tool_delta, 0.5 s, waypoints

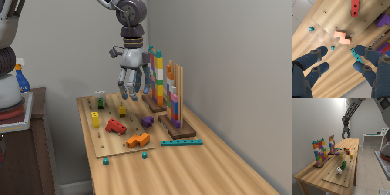R -46 343 970, 0 100 1, 50 -1 87, 50, tips 19 -33 147, 18 33 147, -18 33 147, -18 -33 147. Camera 1386, -1 35 94, 100 4 0

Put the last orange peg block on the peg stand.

R479505562494543510517t500492500i500508500m500508500r500491500
